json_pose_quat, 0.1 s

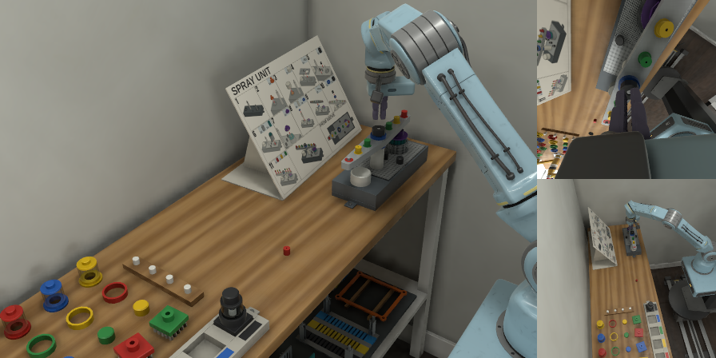R 566 -313 185, 0 -1 -100, -80 -60 0, 6. Base. Camera -19 835 807, 53 -66 -53, -79 -61 -4
{"arm": {"position": [0.566, -0.313, 0.185], "rotation": [0.003, 0.894, -0.448, 0.004], "gripper": 0.006}, "base": [0.000, 0.000, 0.000]}

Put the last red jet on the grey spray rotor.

{"arm": {"position": [0.568, -0.259, 0.180], "rotation": [0.003, 0.901, -0.433, 0.004], "gripper": 0.023}}
